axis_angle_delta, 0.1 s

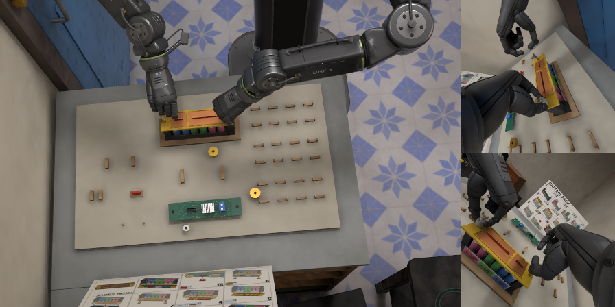R 424 -339 141, 24 4 -97, 96 15 25, 6, tips 14 26 90, 15 53 92, 6 37 62, -8 34 55, -18 33 50. L 429 -214 105, 1 -1 -100, -27 96 -1, 3, tips 13 -28 105, 13 -50 106, 6 -38 53, -8 -36 47, -18 -35 43. Base. Camera 961 -174 1364, -32 -3 -95, 7 100 -6

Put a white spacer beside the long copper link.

right position: 0.0 0.0 0.0; rotation: 0.55 -0.04 -0.83 0.1; gripper: 0.6; thumb: 0.0 0.0 0.0; index: 0.0 -0.1 0.0; middle: 0.0 0.0 0.0; ring: 0.0 0.0 0.0; little: 0.0 0.0 0.0
left position: 0.0 0.0 -0.6; rotation: -0.59 -0.78 -0.21 0.1; gripper: 0.0; thumb: 0.2 -1.2 -0.4; index: 0.2 1.1 -0.4; middle: 0.0 0.0 0.0; ring: 0.0 0.1 0.1; little: 0.0 0.0 0.0
base: 0.0 0.0 0.0
